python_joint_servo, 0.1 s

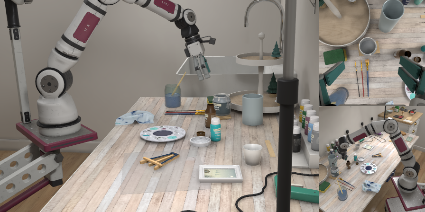R joints 39 29 31 93 -35 49 -127, 901 -220 174, 23 -25 -94, -73 -68 0, 120. Torso joints 273. Camera -220 -1530 532, 54 80 -27, 82 -57 -4
arm.servo_j([0.684, 0.511, 0.535, 1.626, -0.604, 0.852, -2.209])
arm.gripper.move(0.120)
torso.move(0.273)

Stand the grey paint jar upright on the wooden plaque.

finish()
